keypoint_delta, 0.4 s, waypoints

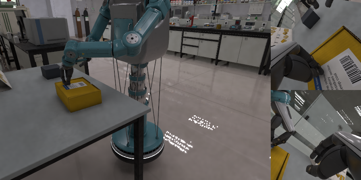R -350 290 1061, -54 77 -35, -68 -64 -35, 16, tips 15 31 124, 22 62 125, 4 62 126. L -371 356 902, -6 100 -5, 72 1 -70, 0, tips 12 -50 121, 20 -45 123, 4 -51 125. Base. Camera 1247, 0 41 91, 100 1 0

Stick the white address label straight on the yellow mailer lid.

R500500500497497498503503501t500500500i501500500m500500500 L556506540500499500500500500t506480489i499514493m501510495
